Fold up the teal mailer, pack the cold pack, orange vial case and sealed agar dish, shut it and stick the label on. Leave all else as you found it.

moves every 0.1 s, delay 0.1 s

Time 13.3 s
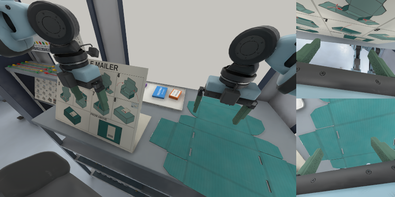C538 R554568314500600500590499457110e599522253 L451557320501600499590499457110e380501289 E526538

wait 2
R500501500 L500501500
Re500498500 Le500497501
Re500496500 Le500494501
Re500494499 Le500492501
R500502500e500495499 Le500492502
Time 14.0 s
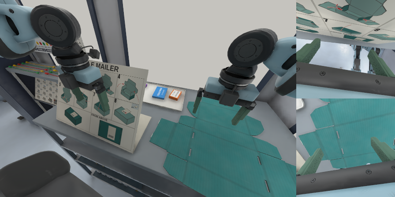C538 R554570315501600500590499457110e600523253 L451559320500600499590499457110e380501290 E526538

Re500494499 Le500490502
Re500493499 L500501500e500488502
Re500491499 Le501486502
Re499490499 Le501485502
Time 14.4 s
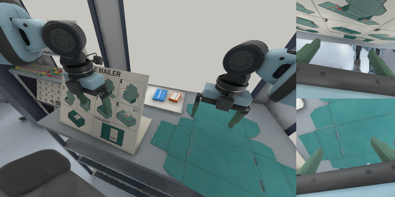C538 R555577316500600500590499457110e601526255 L452566322500600499590499457110e381503292 E526538

Re499490499 Le501484503
R500501501e498489499 L500501499e502482503
Re498488499 Le503481503
R500502500e497488498 Le503481503
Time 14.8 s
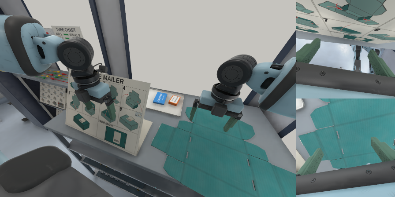C538 R556586319501600500590499457110e601530257 L453575324500600499590499457110e383504296 E526538

Re497488498 Le504481504
Re496488498 Le505479504
Re495487498 Le506478504
Re493486497 L500500499499500500500e507478503
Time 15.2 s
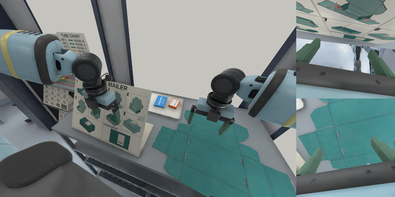C538 R558597323500600500590499457110e601536260 L455586329500600500591500458110e387506302 E526538

Re493488497 Le508479503
Re492489497 Le508480503
Re490488496 Le508481502
Re488487495 Le509480502
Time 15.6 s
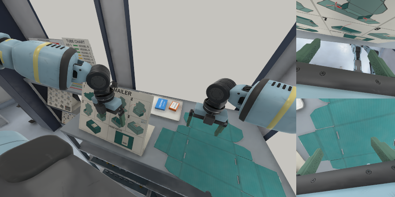C538 R561609330501600499590499457110e601542265 L458598335500600499591499458110e394509310 E526538

R500500500e486487494 Le510480501
Re485489494 L500500500e509483500
R500500500e487492495 Le507487499
R500500500e489495496 L500499499e505491498
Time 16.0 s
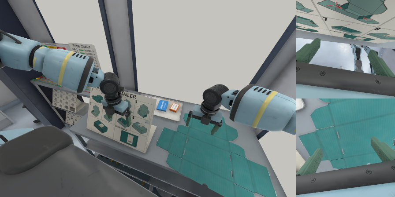C538 R566618339501600499590499457110e599547271 L463608344500600499591500458110e403511320 E526538

Re491496497 Le503493497
R500497501 L500497501501501499500
R500498500e495497498 Le501496498
hold
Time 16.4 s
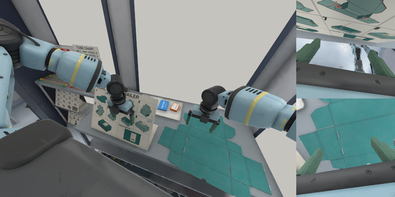C538 R567622342500600499590499457110e598549274 L464611348500600499590499457110e406512323 E526538

hold
hold
hold
hold
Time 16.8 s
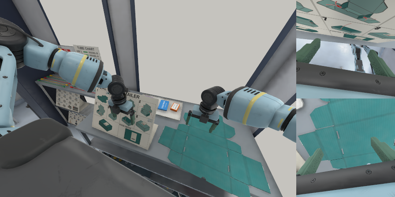C538 R567622343500600499590499457110e598549274 L465611349501600499590499457110e406512323 E526538

hold
R500499500 E491501
L500499500 E468504
E436509
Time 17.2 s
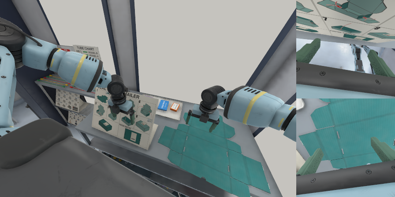C538 R565621344500600499591499459110e597549276 L462610348501600499591499459110e404512321 E525538

E410512
E400514
E412512
E442508
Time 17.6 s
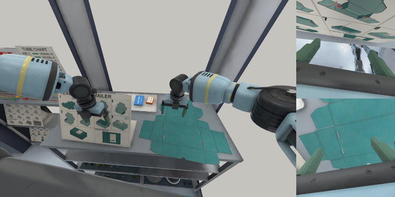C542 R514620362501600500600499499110e570547312 L419609324501600500600499498110e376511276 E501541

hold
hold
hold
hold
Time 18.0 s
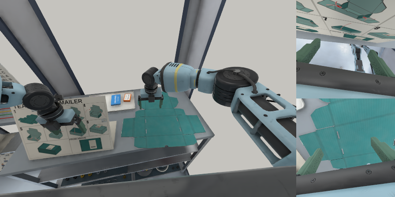C542 R501620363501600500600499509110e562547319 L410609316501600500600499509110e372511264 E495542

hold
hold
R502500499504500501460
R503501498509500501460
R504502496513499502460
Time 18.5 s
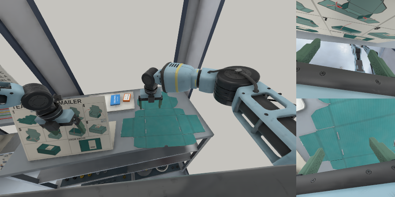C542 R502620363500600506600500509089e565546319 L410609316501600500600499509110e372511264 E495542

R505502495516498503460
R505502495517498503471
R505502495517499503500
R505502495517499503500 L500500500
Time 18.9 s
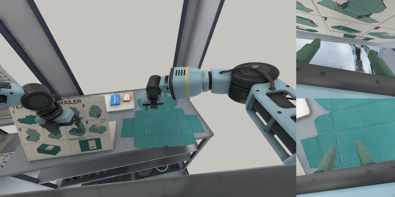C542 R504621361495595531599502512045e575543318 L410609316501600500600499509110e372511264 E495542

R505501495516499503500e513495497
R504501495513498502500
R503500496510499502500
R501500498506500501500
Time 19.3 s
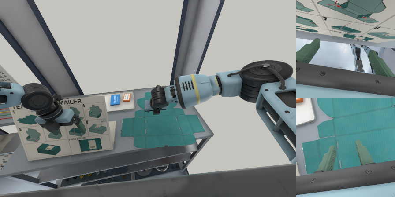C542 R505622359490587549599503514045e580542317 L410609316501600500600499509110e372511264 E495542

hold
hold
hold
Re503507499
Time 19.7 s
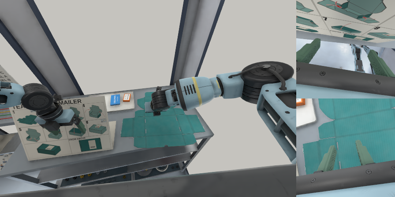C542 R505622359490586551599503514045e580542317 L410609316501600500600499509110e372511264 E495542

Re509522498
Re512534497
Re511539495
Re509538494
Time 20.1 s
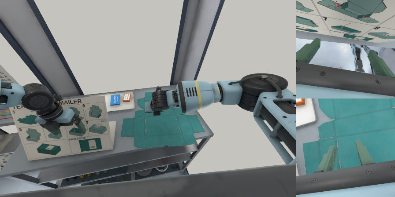C542 R505622359490586550599503514045e584555316 L410609316501600500600499509110e372511264 E495542

R500499501e506537492
Re504538491
R500499501e501536490
Re499536489
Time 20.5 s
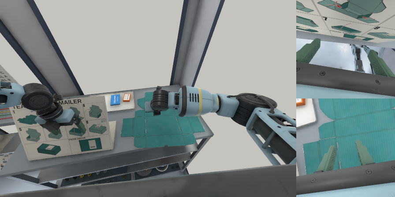C542 R506622359490586550599503514045e586571312 L410609316501600500600499509110e372511264 E495542

Re496536488
R500500500501499500500e494535486
Re492535485
Re488534485
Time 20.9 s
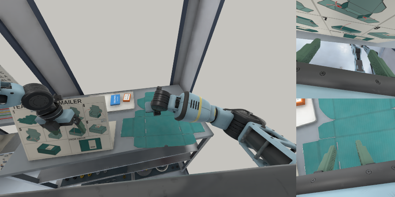C542 R506622359490586550599503515045e583587307 L410609316501600500600499509110e372511264 E495542

Re485533484
R500500501e483531483
Re481529482
Re478528481
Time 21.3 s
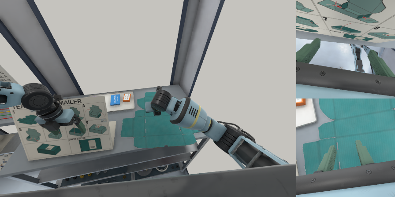C542 R506622359490586550599503515045e576600299 L410609316501600500600499509110e372511264 E495542

Re476526480
Re474524480
Re472522480
R500500500e470520479
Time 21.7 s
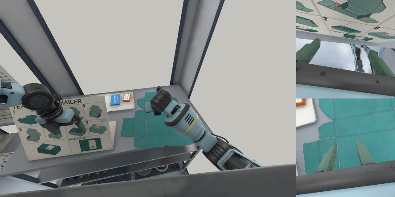C542 R506622359490586550599503515045e565611290 L410609316501600500600499509110e372511264 E495542

Re468516479
Re467513479
R500501500e474509484
Re487504492
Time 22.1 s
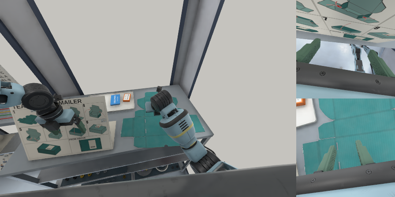C542 R506622359490586550599503515045e552617282 L410609316501600500600499509110e372511264 E495542

hold
hold
hold
hold
L499500500
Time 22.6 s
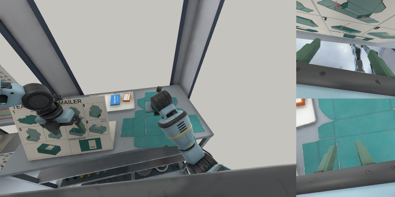C542 R506622359490586550599503515045e551617281 L410609316501600500600499509110e372511264 E495542

L496498498500499500500
L491496495500497501500
L487495492500496501500
L483494488500496501500e486505479
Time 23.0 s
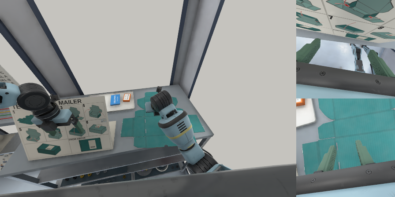C542 R506622359490586551599503515045e551617281 L406608314500600500599500512110e370511260 E495542

L480493485500495500500e482510473
L479493481500493500500e481510468
L480495479499493500500e481513467
L483496477499493499500e480519465
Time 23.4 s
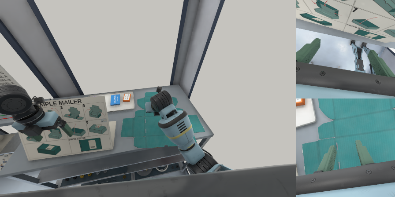C542 R506622358490586550599503515045e552617281 L398605306500600499598500521110e362515247 E495542

L488498477500494498500e481524465
L493501476499495497500e483529468
L498504477499496496500e486534470
L504505480500497496500e488539474
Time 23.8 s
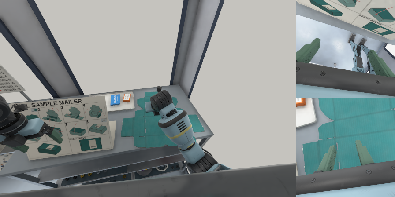C542 R506622360490586551599503515045e552617282 L394606296506600499595494529110e355529233 E495542

L510506483500498495500e491542479
L515507487500500495500e494544486
L519504491501502495500e498543490
L521503493502502495500e501542494
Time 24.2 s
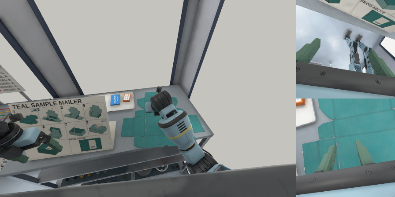C542 R506622358490586550599503515045e552617281 L401608289514599500595487529110e353547224 E495542

L522503496502503496500e502540499
L522502498502504497500e504535505
L521501500502504497500e505532506
L518500500502504497500e506527507
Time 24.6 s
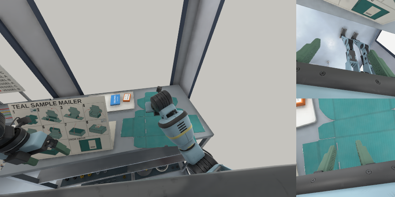C542 R506622359490586551599503515045e551617282 L410609289519598503596481523110e354563226 E495542

L515499501502504498500e505521507
L511500501502503499500e504516506
L507499501
hold
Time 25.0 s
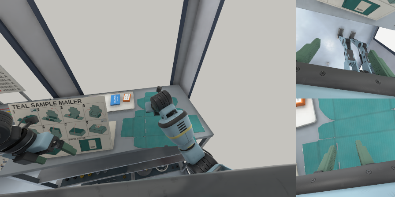C542 R506622359490586550599503515045e552617281 L415608289520598504596480519110e356571228 E495542

L501499500
hold
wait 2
B500497499
B501491496
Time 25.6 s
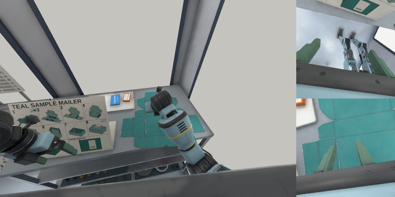C542 R506622359490586551599503515045e552617281 L415608289520598504596480519110e357571228 E495542

B503483492
L502499501500500500500 B504476488
B504472487
B503472487
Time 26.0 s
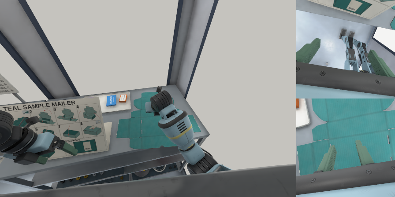C542 R506622359490586550599503515045e551617281 L415608289520598504596479519110e356571228 E495542

B503476489
B502483492
B501492496
hold
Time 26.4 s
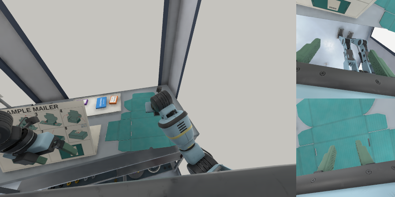C542 R505622359490586550599503515045e551617281 L414608289520598504596480519110e355571228 E495542

hold
hold
L501500500
hold
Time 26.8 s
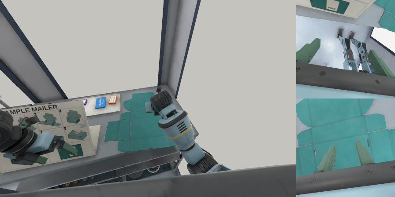C542 R506622359490586551599503515045e552617281 L415608289520598504596479519110e356571228 E495542

hold
hold
R508501493 L507505508501498502460
R518503486500500501500 L515510518503497504460
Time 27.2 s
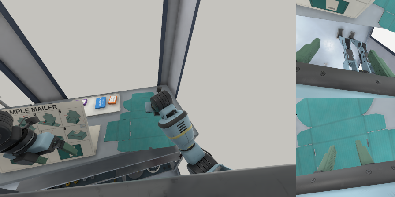C542 R506622358490586551599503515045e553618280 L415608289520598504596480519110e357573230 E495542

R527505480 L524514526504496505460
R530504477500501502500 L529516529505495506460e524532542
R529505477 L535516528508496505471e522520541
R527504479500501501500 L538514524510498505500e523517538
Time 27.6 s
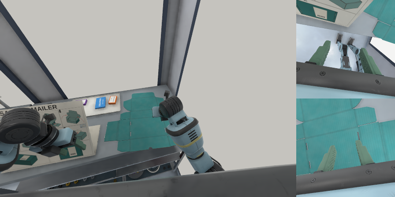C542 R517623349488585551599505514045e562623271 L426615301511599511596486524053e366587248 E495542

R525505480499500501500 L539514521510499504500e528522534
R524503480500500501500 L539513521510499504500e532524529
R525504481500501501500 L536512520512500503500e529521521
R525504481500501502500 L531511518514503503500
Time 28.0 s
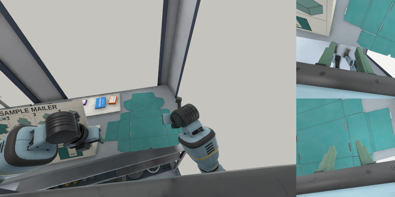C542 R528625341487585551599507514045e570626262 L443621310504596526597490524045e379596261 E495542

R525505480 L528511516515504503500
R524503481500500501500 L525508514515505503500
R520503484 L521507511513505502500
R516503487 L516506509511504502500
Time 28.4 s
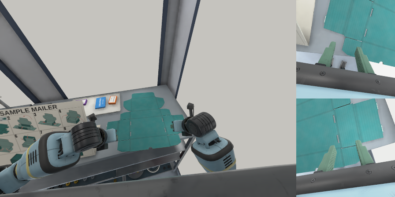C542 R540627332485585551599509513045e578628252 L455626318502588548598490514045e386602263 E495542

R508501493 L509503505
hold
R500500500
L499501500
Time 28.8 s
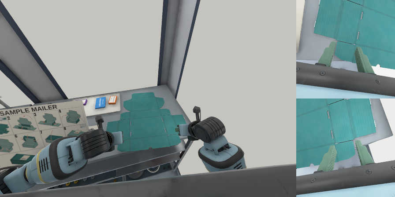C542 R542627330486585551599509513045e580628249 L458627319502585552599491512045e388603264 E495542

hold
L500500500e507512492
Le516524483
L500500500e522528479
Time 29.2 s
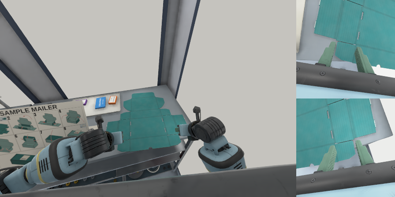C542 R542627330486585550599509513045e580628249 L458627319502585552599490512045e391608260 E495542

L499499501501499500500e524527478
Le528526477
L499500500e530525478
Le533522479
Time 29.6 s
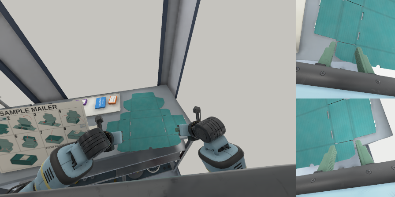C542 R542627330486585551599509513045e580628250 L458627319502585552599490512045e403619251 E495542

L499501500e535520479
Le537517480
L499500500500499501500e540515480
Le542512481
